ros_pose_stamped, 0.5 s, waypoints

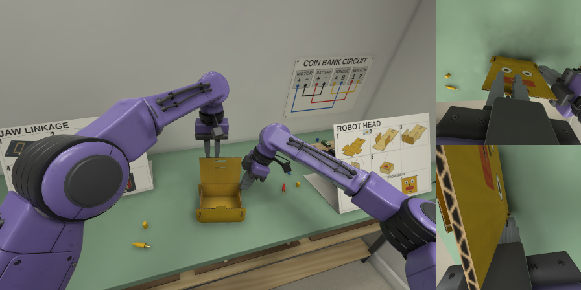R 581 -80 62, -2 34 -94, 100 5 -1, 2. L 596 31 183, 0 0 -100, 4 -100 0, 18. Base. Camera 139 2 525, 83 2 -55, 3 -100 0
right_pose: {position: {x: 0.5812, y: -0.0798, z: 0.0624}, orientation: {x: -0.680, y: -0.712, z: -0.119, w: 0.129}}
right_gripper: {position: 0.0018}
left_pose: {position: {x: 0.5957, y: 0.0311, z: 0.1828}, orientation: {x: 1.000, y: 0.019, z: 0.000, w: 0.000}}
left_gripper: {position: 0.0176}
base: {forward: 0.0000, left: 0.0000, turn_left: 0.000}

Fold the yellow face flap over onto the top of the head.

right_pose: {position: {x: 0.5815, y: -0.0796, z: 0.0600}, orientation: {x: -0.682, y: -0.711, z: -0.117, w: 0.126}}
right_gripper: {position: 0.0003}
left_pose: {position: {x: 0.5337, y: 0.0284, z: 0.1465}, orientation: {x: 1.000, y: 0.019, z: 0.000, w: 0.001}}
